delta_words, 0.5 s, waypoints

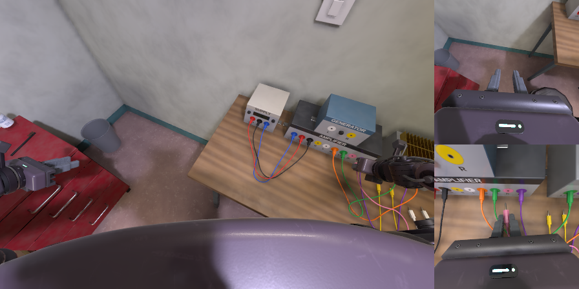R 549 605 270, 17 87 46, 94 0 -35, 12. L -472 490 237, 27 70 66, 93 -1 -38, 27. Base. Camera 1477, 0 85 53, 100 0 0

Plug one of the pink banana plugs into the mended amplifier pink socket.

R right 8 down 33 away 20 cw 6 close 12 L right 0 B500500500
